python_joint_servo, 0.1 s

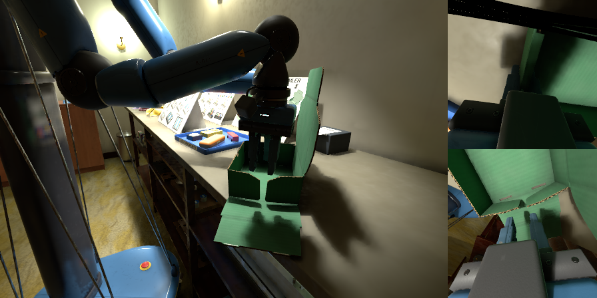R joints -1 16 92 4 -109 -67, 521 -194 102, -3 6 -100, 93 -36 -5, 26. L joints -17 28 60 1 -88 6, 577 58 31, 0 -1 -100, -20 -98 1, 13. Torso joints 738. Base. Camera 457 -604 272, -3 95 -32, 100 3 0
right.servo_j([-0.017, 0.275, 1.604, 0.068, -1.905, -1.164])
right.gripper.move(0.026)
left.servo_j([-0.305, 0.496, 1.042, 0.009, -1.539, 0.102])
left.gripper.move(0.013)
torso.move(0.738)
base.move(0.000, 0.000, 0.000)

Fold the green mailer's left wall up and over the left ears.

right.servo_j([0.074, 0.279, 1.586, 0.139, -1.926, -1.003])
right.gripper.move(0.000)
left.servo_j([-0.296, 0.496, 1.039, 0.025, -1.535, 0.093])
left.gripper.move(0.000)
